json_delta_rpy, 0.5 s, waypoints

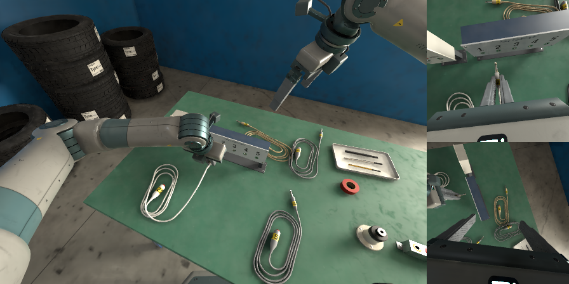R 578 -236 350, 33 8 -94, 59 -79 14, 128. L 533 -5 92, 31 -16 -94, -43 -90 1, 11. Base. Camera 133 -3 650, 66 -2 -75, -3 -100 0

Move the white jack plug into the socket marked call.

{"right": {"position": {"x": 1.1, "y": 0.6, "z": -0.5}, "rotation": {"roll": 0.0, "pitch": 0.1, "yaw": 0.0}}, "left": {"position": {"x": 77.1, "y": 174.2, "z": 4.7}, "rotation": {"roll": 3.6, "pitch": -1.0, "yaw": -0.1}, "grip": 0.00}, "base": {"forward": 0.2, "left": -0.2, "turn_left": 0.0}}
